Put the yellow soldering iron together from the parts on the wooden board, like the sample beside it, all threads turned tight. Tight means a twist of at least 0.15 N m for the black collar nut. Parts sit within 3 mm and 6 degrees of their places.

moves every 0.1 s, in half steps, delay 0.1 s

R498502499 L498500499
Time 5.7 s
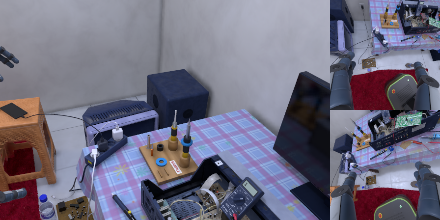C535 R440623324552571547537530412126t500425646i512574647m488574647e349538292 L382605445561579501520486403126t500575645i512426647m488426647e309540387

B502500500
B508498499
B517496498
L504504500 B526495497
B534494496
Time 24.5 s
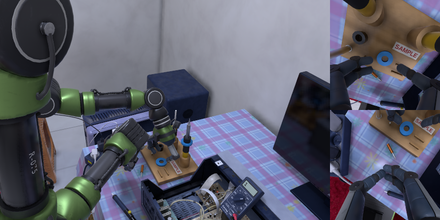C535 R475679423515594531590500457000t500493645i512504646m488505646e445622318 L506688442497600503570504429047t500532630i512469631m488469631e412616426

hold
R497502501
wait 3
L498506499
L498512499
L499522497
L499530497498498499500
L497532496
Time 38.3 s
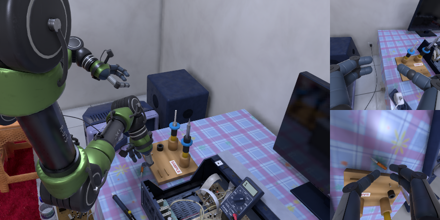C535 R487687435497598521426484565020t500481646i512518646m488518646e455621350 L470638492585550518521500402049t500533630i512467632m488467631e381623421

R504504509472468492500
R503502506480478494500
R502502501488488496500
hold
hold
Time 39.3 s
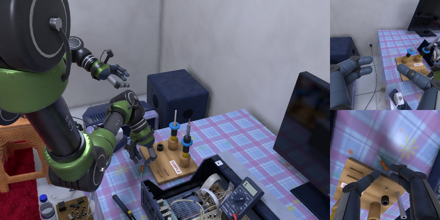C535 R488688437499600501412499548020t500481646i512518646m488518646e456619359 L470638492585550518521500402049t500533630i512467632m488467631e381623421

hold
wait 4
R500500496
hold
hold
hold
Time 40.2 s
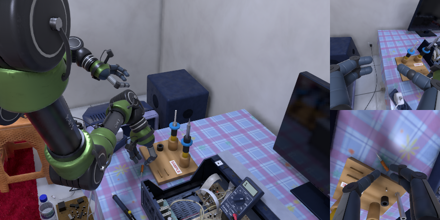C535 R488688437499600499412500547020t500481646i512518646m488518646e456618360 L470638492585550518521500402049t500533630i512467632m488467631e381623421

hold
Lt500502503i500498502m500498502
Lt500512510i500490509m500490509
Lt500527516i500475515m500475515
Lt500535513i500469513m500469513
Lt500528506i500474507m500474507
hold
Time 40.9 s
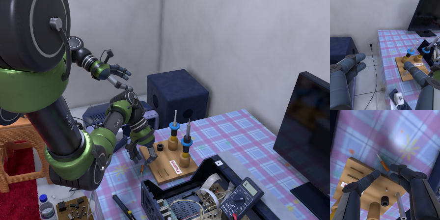C535 R488688437499600499412500547020t500481646i512518646m488518646e456618360 L470638492585550518521500402097t500558646i512444646m488444646e381623421

Lt500507499i500491499m500491499
Lm500495499
hold
R499502497503498499500
R499506497505498498500
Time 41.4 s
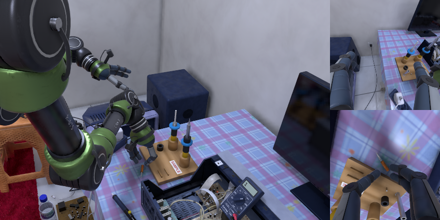C535 R488688437499600499412500547020t500481646i512518646m488518646e456618360 L470638492585550518521500402126t500575646i512427647m488426647e381623421

R500514496509496496500
R500522496510496494500
R499530493510494494500
R499534493509496496500
R498532495506498497500
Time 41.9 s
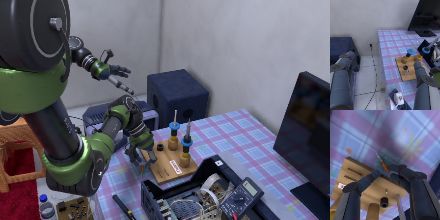C535 R488691436502600504411500545020t500481646i512518646m488518646e455619357 L470638492585550518521500402126t500575646i512426647m488426646e381623421

R499528497
R499520497
R499514497
hold
hold
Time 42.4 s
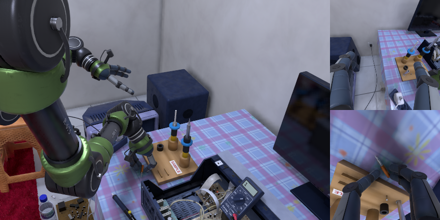C535 R488696436503600507410500544020t500481646i512518646m488518646e455620356 L470638492585550518521500402126t500575646i512426647m488426646e381623421

hold
Rt500505500i500496500m500496500
hold
Rt500505500m500496500
Rt500505500i500496500m500496500
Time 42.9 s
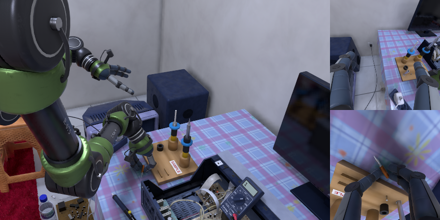C535 R488696436503600507410500544014t500484646i512515646m488516646e455620356 L470638492585550518521500402126t500575646i512426647m488426646e381623421

Rt500505500i500496500m500496500
Rt500505500i500496500m500496500
Rt500505500i500496500m500495500
Rt500500499i500496500m500501500
Rt500503498i500499499m500498499
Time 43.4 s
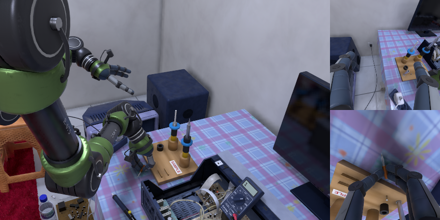C535 R488696436503600507410500544004t500490646i512511647m488512647e455620356 L470638492585550518521500402126t500575646i512426647m488426646e381623421

hold
Rt500503499
hold
hold
R496502498
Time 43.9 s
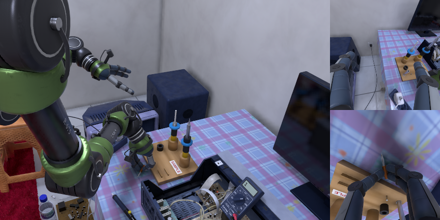C535 R488696436503600507410500544004t500490645i512511646m488512647e455620356 L470638492585550518521500402126t500575646i512426647m488426646e381623421

R492502498
R485502499
R479502498
R471502498
R467502498
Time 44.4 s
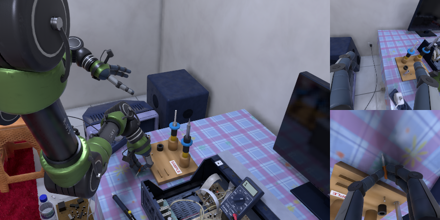C535 R486696436504600507410500544004t500490645i512511646m488512647e455620356 L470638492585550518521500402126t500575646i512426647m488426646e381623421

R467502498
R470502498
R477502497
R483502498
hold
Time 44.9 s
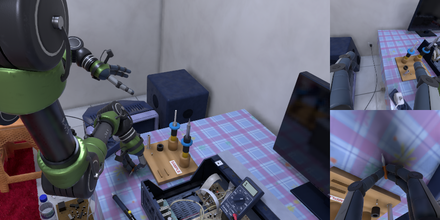C535 R480696436504600507410500544004t500490645i512511646m488512647e453620355 L470638492585550518521500402126t500575646i512426647m488426646e381623421

Rt500501500i500499500
Rm500499500
Rt500499500i500501500m500501500
Rt500498500i500503500m500503500
Rt500496500i500504500m500504500
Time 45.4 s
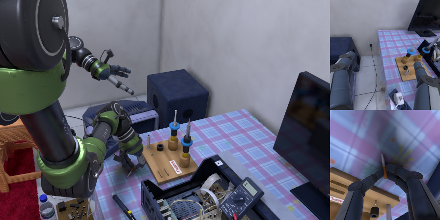C535 R479696436503600507410500544005t500490646i512511646m488512647e453620355 L470638492585550518521500402126t500575646i512426647m488426646e381623421

Rt500495500i500505500m500505500
Rt500491500i500508500m500504500
Rt500491500i500508501
Rt500492500i500507501
Ri500506501
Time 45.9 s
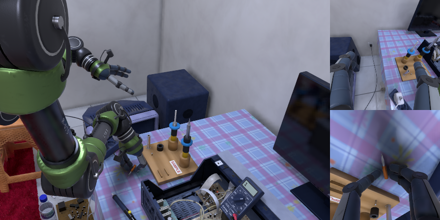C535 R479696436503600507410500544021t500480645i512519646m488517647e453620355 L470638492585550518521500402126t500575646i512426647m488426646e381623421

Rt500501500
Ri500504501
Rt500503500
Ri500502501
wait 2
R499498497i500501501
R499492497500498500500
R499484497500494500500i500500501
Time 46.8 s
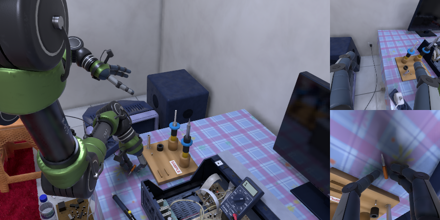C535 R479696436503600507410500544022t500481645i512521646m488518647e453620355 L470638492585550518521500402126t500575646i512426647m488426646e381623421

R498476499499490502500i500497500
R500474500498482504500i500496499
R500476500495472504500
R501480498494464506500
R501482498494460506500i500499500
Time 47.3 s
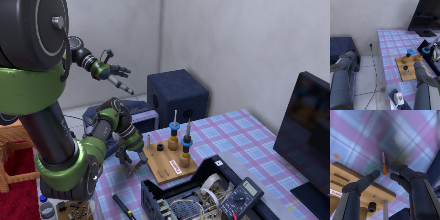C535 R479692436501600506407499536021t500481645i512519646m488518647e453620353 L470638492585550518521500402126t500575646i512426647m488426646e381623421

R501484498494458506500
R501486498494460506500
R501488498494468506500
R500490500495478504500
R498494499499486502500
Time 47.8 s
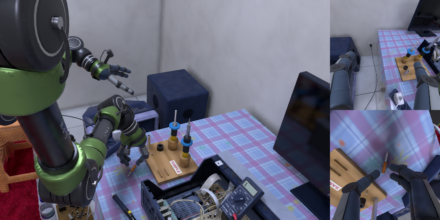C535 R479689436496600501401496511020t500481645i512518646m488518647e453621351 L470638492585550518521500402126t500575646i512426647m488426646e381623421

R498498499
R499500497500498500500
hold
hold
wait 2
Rt500497501i500502501m500503501
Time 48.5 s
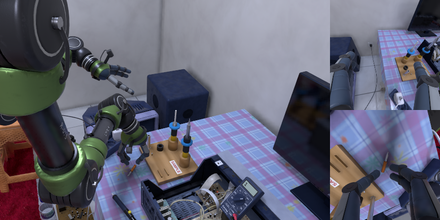C535 R479688436495600500400495504020t500481645i512518646m488518647e453621350 L470638492585550518521500402126t500575646i512426647m488426646e381623421

Rt500484505i500516504m500516504
Rt500464505i500536504m500532504
Rt500453500i500544501m500547500
Rt500463496i500540496m500538497
Rt500476495i500525495m500527495
hold
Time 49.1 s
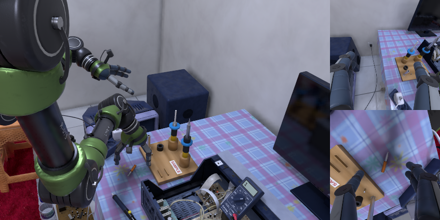C535 R479688436495600500400495504108t500436649i512561650m488561650e453621350 L470638492585550518521500402126t500575646i512426647m488426646e381623421

Rm500507498
hold
R499502497500502500500i500501500
R499504497500508500500
R500508500500516500500t500508500i500491500m500491500
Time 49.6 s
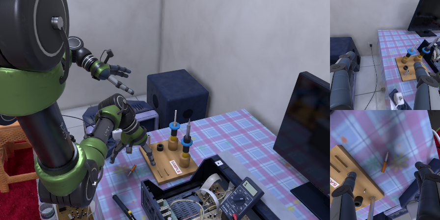C535 R479688436494600500400495504126t500425646i512574647m488574646e453621350 L470638492585550518521500402126t500575646i512426647m488426646e381623421

R500512500500528500500t500512500i500488500m500488500
R500516500500538500500i500489500m500488500
R501518498500544500500t500510499i500490499m500489499
R501518498500540500500t500510500i500489500m500489500
R503512499500530500500t500511500i500489500m500488500
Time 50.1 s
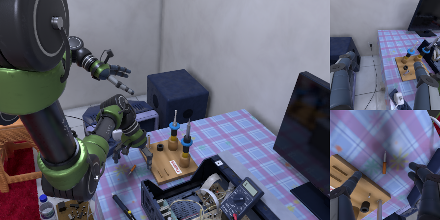C535 R479690436494600501404494526102t500439646i512558647m488558647e454620354 L470638492585550518521500402126t500575646i512426647m488426646e381623421

R501508498500520500500t500511500i500488500m500487500
Rt500511499i500489497m500488496
Rt500511495i500489493m500488491
Rt500512489i500487486m500487485
Rt500513485i500488487m500489488
